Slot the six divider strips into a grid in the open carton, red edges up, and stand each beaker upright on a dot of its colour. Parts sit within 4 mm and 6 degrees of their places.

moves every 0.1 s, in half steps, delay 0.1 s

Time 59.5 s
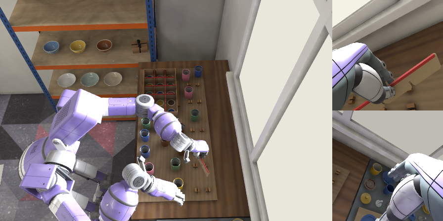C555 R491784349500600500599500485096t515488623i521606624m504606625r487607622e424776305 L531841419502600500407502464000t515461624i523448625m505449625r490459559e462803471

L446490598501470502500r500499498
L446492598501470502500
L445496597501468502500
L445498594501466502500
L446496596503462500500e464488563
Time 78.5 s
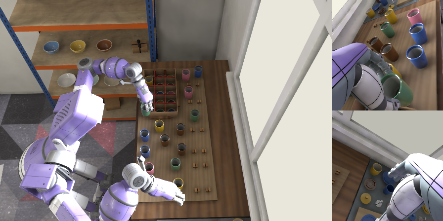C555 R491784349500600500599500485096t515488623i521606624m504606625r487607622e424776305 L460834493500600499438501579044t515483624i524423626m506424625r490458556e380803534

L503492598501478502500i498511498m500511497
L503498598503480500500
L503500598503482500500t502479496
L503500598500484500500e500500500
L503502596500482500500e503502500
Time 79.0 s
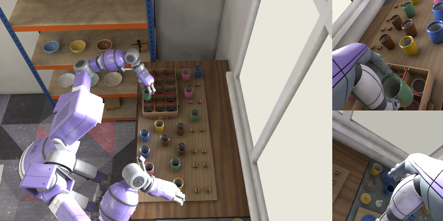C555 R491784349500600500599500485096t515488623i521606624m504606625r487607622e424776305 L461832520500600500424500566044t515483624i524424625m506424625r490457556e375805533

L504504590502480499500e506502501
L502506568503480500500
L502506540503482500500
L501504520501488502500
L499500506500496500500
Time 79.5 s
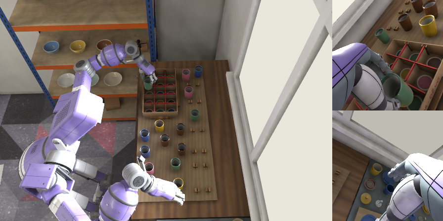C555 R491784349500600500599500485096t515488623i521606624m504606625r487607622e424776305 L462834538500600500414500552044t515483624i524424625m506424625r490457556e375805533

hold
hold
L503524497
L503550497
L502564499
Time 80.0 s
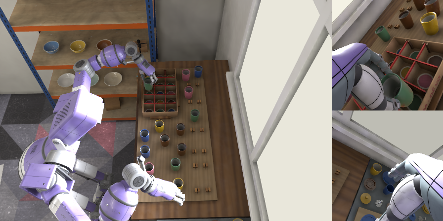C555 R491784349500600500599500485096t515488623i521606624m504606625r487607622e424776305 L462838538500600500414500551044t515483624i524424625m506424625r490457556e375805533

L500570500e491518495
L500558500
L500540500
L499522498
hold
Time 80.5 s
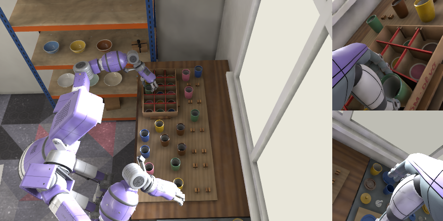C555 R491784349500600500599500485096t515488623i521606624m504606625r487607622e424776305 L462853538500600500414500551044t515483624i524424625m506424625r490457556e373808533

hold
Lt502478495m500511497
Lt501483497i499508499m500508498
Lt500494500i500503500m500503500
L500500500t500501500i500499500m500499500
Lt500501500i500499500m500499500
L500496500t500501500i500498500m500498500
L500484500t500502500i500498500m500498500
L501472494500502500500t500506500i499494500m500494500r500501502
L501472473500514500500t500507500i499493500m500493500r500501505
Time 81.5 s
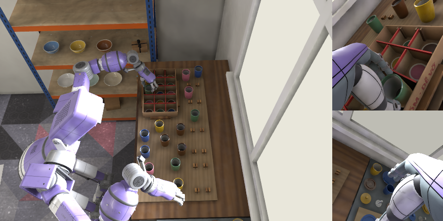C555 R491784349500600500599500485096t515488623i521606624m504606625r487607622e424776305 L462851538500600500414500551050t515486625i524421626m506421626r490457556e373808533

L502478449500526500500i500495500r500503506
L504484422500528500500t500502500i500498500r500502506e508502501
L507490401500528500500r500501505e510498502
L507494391500524500500r500500504e513496503
L504496391500520500500e515494503
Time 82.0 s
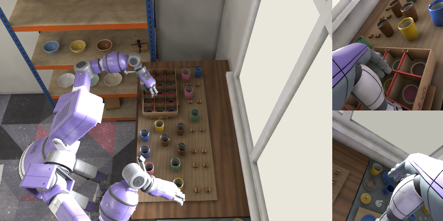C555 R491784349500600500599500485096t515488623i521606624m504606625r487607622e424777305 L463845522500600500426500568062t515492625i524415626m506415626r490460563e375806533

L505496392500518500500e519488505
L505498390498516501500e528488506
L505500392497516500500
L505500392497518500500
L505500392497520500500
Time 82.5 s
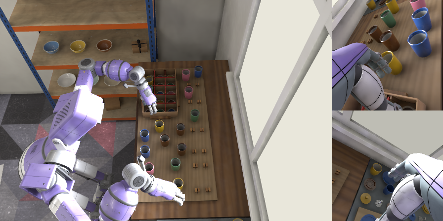C555 R491784349500600500599500485096t515488623i521606624m504606625r487607622e424776305 L464845491500600501439499579062t515492625i524415626m506415626r490460566e382803534

L505500392499524498500
L505500392500524500500
L505500390500524500500
L505500390497522500500
L505500390497518500500
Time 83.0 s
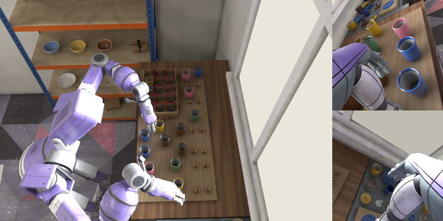C555 R491784349500600500599500485096t515488623i521606624m504606625r487607622e424776305 L465845462500600501457499590062t515492625i524415626m506415626r490460566e402793534

Re498500501 L505500392499514498500e599454460
L505502392499514498500
L507500391499518498500
L505504390498520501500
L505508395498524501500
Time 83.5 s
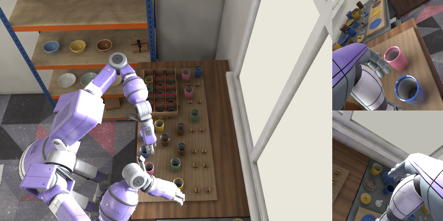C555 R491784349500600500599500485096t515488623i521606624m504606625r487607622e424776305 L466845432500600501473499596062t515492625i524415626m506415626r490460566e430781520

L506508400499528498500e581484416
L505510424499528498500e560494431
L503512456497522500500e534508457
L500508482497512500500
L501504494499504498500
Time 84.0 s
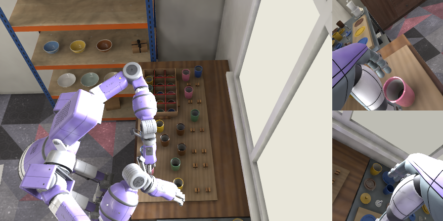C555 R491784349500600500599500485096t515488623i521606624m504606625r487607622e424776305 L467848409499600500496500600062t515492625i524415626m506415626r490460566e449778501

hold
L501500502
L500502503t500499500i500502500m500503500
L500516503t500493500i500508500m500509500
L500530503t500489500i500511500m500512500
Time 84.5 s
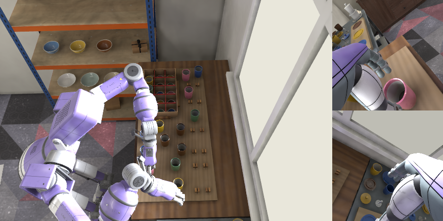C555 R491784349500600500599500485096t515488623i521606624m504606625r487607622e424776305 L467848408500600500498500600062t515492625i524415626m506415626r490460566e449779501

L501526502t500489500i500506500m500505500
L500518500t500497500i500501500
Lt501491498i499506499m500506498r500500499
Lt502478495i499514497m500513496r500500497
Lt503468491i498519496m500518494
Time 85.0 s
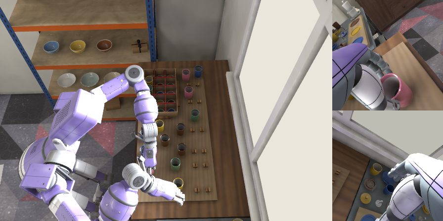C555 R491784349500600500599500485096t515488623i521606624m504606625r487607622e424776305 L467854409500600500498500600046t514484625i524422626m506423625r490460566e450782500

Lm500516495r500500497
Lt503467491i498519496m500517495r500500497
L500496500t503468491i498518496
L501476502t503471492i499516497m500515496r500500497
L501450504t502474494i499514498m500513497r500499497
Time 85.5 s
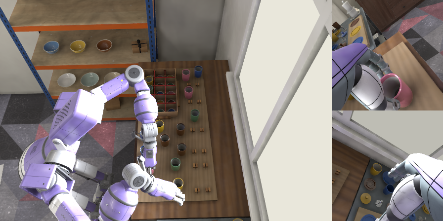C555 R491784349500600500599500485096t515488623i521606624m504606625r487607622e424776305 L467854409500600500498500600043t515483624i524425625m506426625r490460561e450782500

L500428518t502478495i499512498m500511497e476470525
L498416538500498500500t501481496i498511498m499510497r500499498e462468539
L496422565500490500500t501485498i498509499m499509498r500499498e443482560
L497444585501480502500t501486498i499508499m500507498e429496571
L494466598501478502500r500499499e419514574
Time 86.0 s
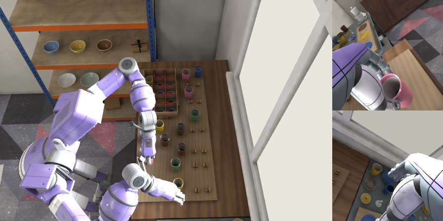C555 R491784349500600500599500485096t515488623i521606624m504606625r487607622e424776305 L466835417501600500494500600044t515484624i524425626m506426625r490458557e441776510

L494480606501478502500t502484497r500499499e410528573
L495494605501478502500t502482497i499509498m500508498e410536563
L495500608501478502500t502481497e408544555
L496500609500480500500t502480496i498510498m500509497
L495500608502480499500t502478496i498511498m500510497
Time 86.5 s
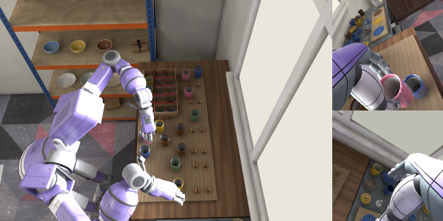C555 R491784349500600500599500485096t515488623i521606624m504606625r487607622e424776305 L465830445500600499473501596044t515484624i524425625m506426625r490457556e417784528

L495502608503480500500t502477495
L495500608501480502500i499512498m499511497
L495500610501482502500
L495502608503486500500
L496502606503486500500
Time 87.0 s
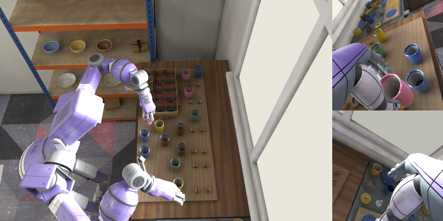C555 R491784349500600500599500485096t515488623i521606624m504606625r487607622e424776305 L464830475500600499457501590044t515484624i524425625m506426625r490457555e394796535

L496502606501486502500e462528498
L496502609501486502500
L496504606501484502500t501479496m500510497
L497506603503480500500
L496508599502476499500
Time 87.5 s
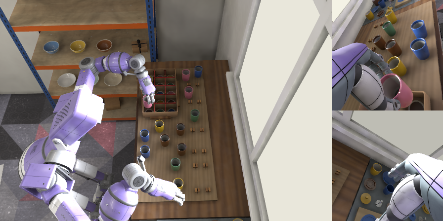C555 R491784349500600500599500485096t515488623i521606624m504606625r487607622e424776305 L463831504500600499445501583044t515484624i524425625m506426625r490457555e382802535

L495512576502476499500e482512497
L498512545503480500500
L501508520501488502500
hold
L500500500
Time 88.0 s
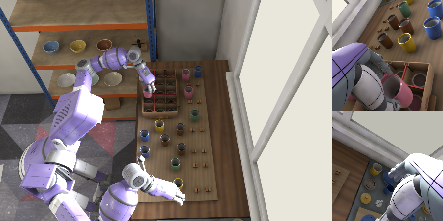C555 R491784349500600500599500485096t515488623i521606624m504606625r487607622e424776305 L462834521500600500430500572044t515484624i524425625m506426625r490457555e377804534

hold
L500504500
L502524499
L503546497
L503564497
L502572499e492512496
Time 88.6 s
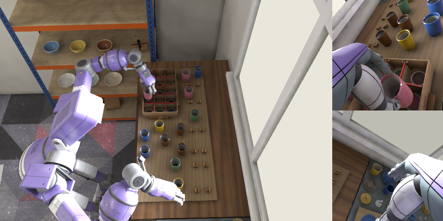C555 R491784349500600500599500485096t515488623i521606624m504606625r487607622e424776305 L462839521500600500430500572044t515484624i524425625m506426625r490457555e377804534

L500562500e495514497
L500542500
L500522500
hold
hold
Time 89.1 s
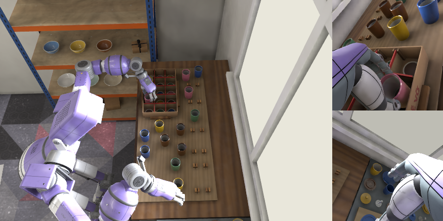C555 R491784349500600500599500485096t515488623i521606624m504606625r487607622e424776305 L463853521500600500430500571044t515484624i524425625m506426625r490457555e375806533

hold
L500498500t500490499i499506499m500505499
Lt500499500i500501500m500501500
L500498500t500501500i500499500m500499500
L500494500t500501500i500498500m500498500
L502474499t500501500i500497500m500498500
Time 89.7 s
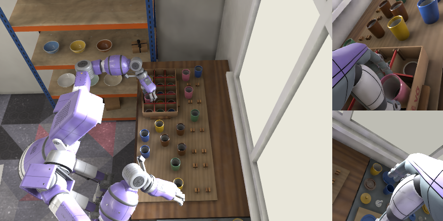C555 R491784349500600500599500485096t515488623i521606624m504606625r487607622e424776305 L463853521500600500430500571047t515486624i524424626m506425625r490457555e375806533

L504454492500502500500t500502500i500497500m500497500
L512450464500508500500t500507500i500492500m500491500r500501504
L522456435500514500500t500505500r500501505
L532476412500518500500r500501506
L537496400500520500500m501498500r500501505e553480505
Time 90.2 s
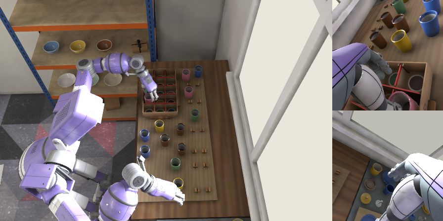C555 R491784349500600500599500485096t515488623i521606624m504606625r487607622e424776305 L465842514500600500434500575060t515492625i524416626m506417625r490458559e379803534

L539506396500518500500r500501505e562476503
L537508397500514500500r500501504e562472501
L536508396500514500500
L538508394499514498500
L538510394497514500500
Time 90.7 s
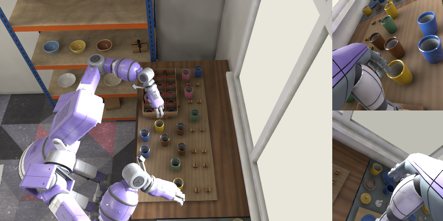C555 R491784349500600500599500485096t515488623i521606624m504606625r487607622e424776305 L475843486500600501447499585063t515492624i524415626m507415625r490460566e397796534

L537510397499516498500
L537514397499520498500
L535516401499524498500e594468457
L527516426499524498500e575474459
L517514455499520498500
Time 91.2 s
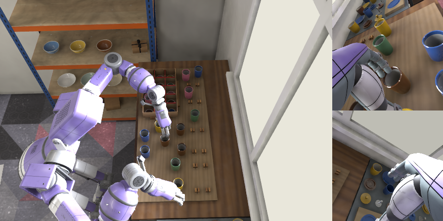C555 R491784349500600500599500485096t515488623i521606624m504606625r487607622e424776305 L485846457500600500463499593063t515492624i524415626m507415625r490460566e422786526

L509508480499512498500
hold
L498500501500500500500
hold
L500502500t500497500i500502500m500503500
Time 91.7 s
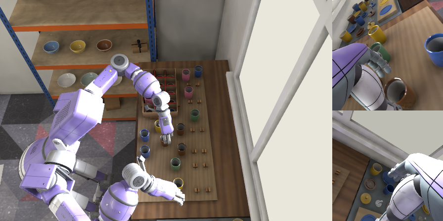C555 R491784349500600500599500485096t515488623i521606624m504606625r487607622e424776305 L487848451500600500472500596063t515492624i524415626m507415625r490460566e429784522

L500516500t500492500i500508500m500509500
L498530501t500488500i500512500m500511500
L498528501t501495500i499502500m500502500
L500516500t501486498i499505499m500506498r500500498
L500508500t502474494i499511498m499511496r500500497
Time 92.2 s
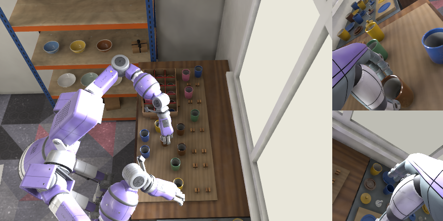C555 R491784349500600500599500485096t515488623i521606624m504606625r487607622e424776305 L487853451500600500472500596047t515485625i524422626m507423626r490460566e429786522

Lt503468491i499516497m499516495
L500502500r500500497
Lt502468490i498519496m500519495r500500497
Lt502468491m500518495
L500498500t502470491i498518496r500500497
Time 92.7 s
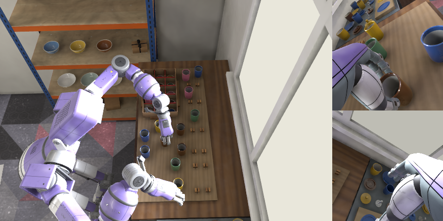C555 R491784349500600500599500485096t515488623i521606624m504606625r487607622e424776305 L487854451500600500472500596043t515481624i524423625m506423625r490460562e429786522

L501480502t502472492i498516497m500515496
L500458503t501476494i498513498m500513497r500499497
L495432512t501478495i498511498m500511497
L487418526500498500500t501480496m500511498r500499498
L478420546500490500500t501482497i499510499m500510498r500499499
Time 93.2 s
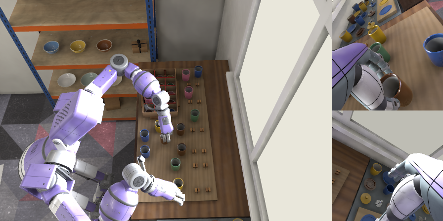C555 R491784349500600500599500485096t515488623i521606624m504606625r487607622e424776305 L487845452500600500472500596044t515482624i524423625m506424625r490459557e427785523

L469438564501482502500r500499499
L462460577498476501500i499509499r500499499
L460480587498474501500
L458494591501476502500
L458502591503478500500
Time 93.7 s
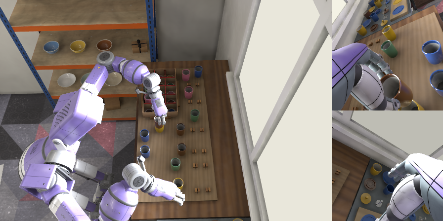C555 R491784349500600500599500485096t515488623i521606624m504606625r487607622e424776305 L478831470500600499456501590044t515483625i524424626m506424625r490457556e408789532

L458506588501482502500
L457508589501484502500
L460508587500482500500
L462508583500480500500t500480496e437536495
L471508560501480502500e454530494
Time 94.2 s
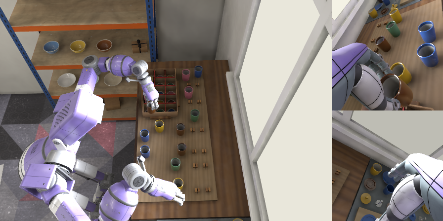C555 R491784349500600500599500485096t515488623i521606624m504606625r487607622e424776305 L467832495500600500440501580044t515483625i524424626m506424625r490457556e385800535

L482506538501480502500
L493502516
L498500504
hold
hold
L500524497
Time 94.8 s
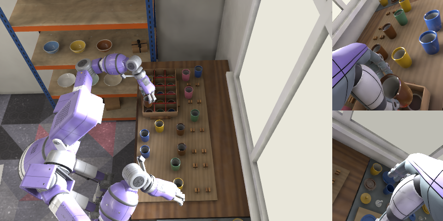C555 R491784349500600500599500485096t515488623i521606624m504606625r487607622e424776305 L462834505500600500430500572044t514483624i524424626m506424625r490457556e378805534

L501550494
L500566497
L500570500e489514496
L500560500e495512497
L502542499
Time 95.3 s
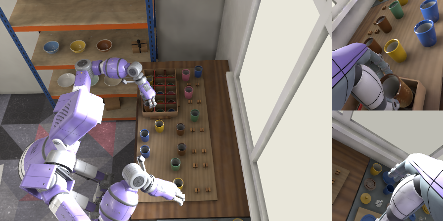C555 R491784349500600500599500485096t515488623i521606624m504606625r487607622e424776305 L462847504500600500431500572044t514483624i524424626m506424625r490457556e376806533

L500522500
Lt502480496i499510498
hold
hold
L500500500t502484497i499507499m500508498
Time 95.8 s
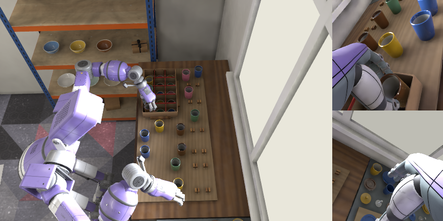C555 R491784349500600500599500485096t515488623i521606624m504606625r487607622e424776305 L462853504500600500431500572044t514483624i524424625m506424625r490457556e375806533

Lt500495500i499503500m500503500
Lt500501500i500499500m500499500
L500496500t500501500i500499500
L500482500t500501500i500498500m500498500
L505466493t500502500i500498500m500498500
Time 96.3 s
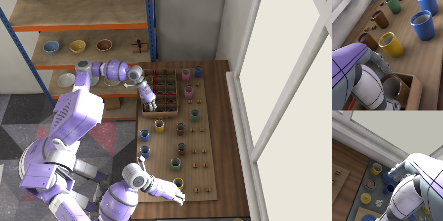C555 R491784349500600500599500485096t515488623i521606624m504606625r487607622e424776305 L462852504500600500431500572048t514485625i524422625m506422626r490457556e375806533

L520464471500502500500t500505500i500494500m500494500r500501502
L538472446500506500500t500507500i500493500m500493500r500501505
L554484427500508500500t501505500r500501505
L559494421500508500500r500501506
L561498417500506500500r500501505
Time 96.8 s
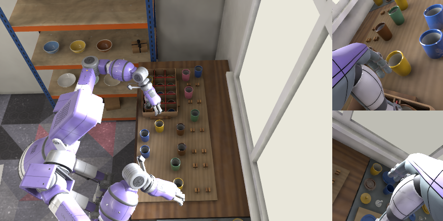C555 R491784349500600500599500485096t515488623i521606624m504606625r487607622e424776305 L472845491500600500434499575062t514492625i524415626m506415626r490458561e386800535

L561500417499506498500r500501504
L560502415499506498500
L560500415499506498500r500500501
Re500502500 L562500415499506498500r500500501e596458463
L562502415499506498500e593458455
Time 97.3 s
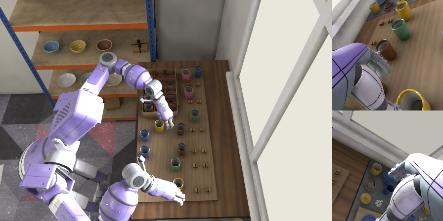C555 R491784349500600500599500485096t515488623i521606624m504606625r487607622e424776305 L488845468500600500439499579062t515492625i524415626m506415626r490460565e412789531

L561502417499506498500
L559502418500506500500
L559504418499508498500
L556510423499508498500
L543512442499508498500
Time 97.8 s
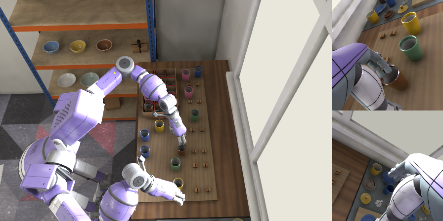C555 R491784349500600500599500485096t515488623i521606624m504606625r487607622e424776306 L505846444499600500444500583063t515492625i524415626m506415626r490460566e437781515

L530514460499510498500
L515510480
hold
hold
hold
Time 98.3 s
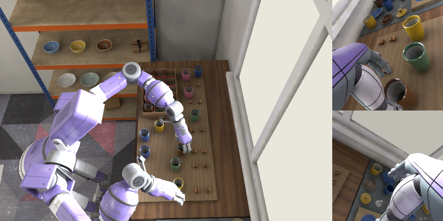C555 R491784349500600500599500485096t515488623i521606624m504606625r487607622e424777306 L510848437500600500448500586063t515492625i524415626m506415626r490460566e446783506

hold
hold
hold
L500500503
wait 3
L500516500t500495500i499505500m500506500
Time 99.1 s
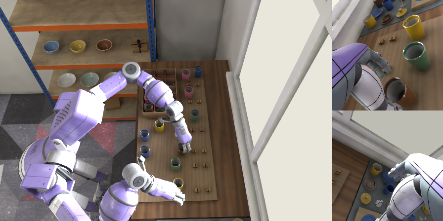C555 R491784349500600500599500485096t515488623i521606624m504606625r487607622e424777305 L510848437500600500448500586063t515492625i524415626m506415626r490460566e446783507

L500530500t500490500i499511500m500511500
L500528500t500489500i500511500m500511500e506502495
L500518500t500496499i500502499m500502499e503498495
Lt501487498i499504499m500504498r500500498e500504500
Lt502474494i499510498m500509496r500500497
